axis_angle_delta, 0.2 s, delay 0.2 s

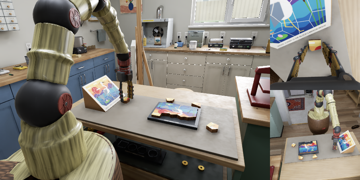R 668 -94 899, 0 0 -100, 78 -63 0, 59. Base. Camera -326 -277 1359, 92 11 -38, 11 -99 -3

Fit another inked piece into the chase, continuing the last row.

position: 0.0 0.0 0.0; gripper: 3.7
base: 0.0 0.0 0.0
